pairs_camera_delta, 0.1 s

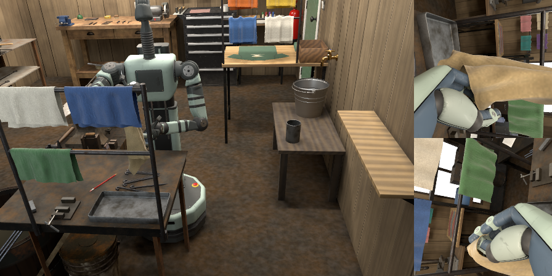R -358 -134 1527, 32 18 -93, -65 75 -8, 0, tips 11 43 101, 19 42 104, 3 44 104, -11 41 102. L -331 6 1658, -65 -12 -75, -34 -84 43, 12, tips 13 -27 105, 17 -51 106, 3 -52 105, -11 -53 102. Base. Camera 1724, -4 -88 -47

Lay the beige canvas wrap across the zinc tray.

R: thumb thumb_x=+5 thumb_y=+19 thumb_z=-11 index index_x=-2 index_y=-13 index_z=-8 middle middle_x=+1 middle_y=-6 middle_z=-3 ring ring_x=+0 ring_y=+0 ring_z=+0 | L: grip=-10 thumb thumb_x=+0 thumb_y=-5 thumb_z=+0 index index_x=+0 index_y=+6 index_z=+0 middle middle_x=+0 middle_y=+5 middle_z=+0 ring ring_x=+0 ring_y=+5 ring_z=+0 | base forward=+0 left=+0 turn_left=+0.0
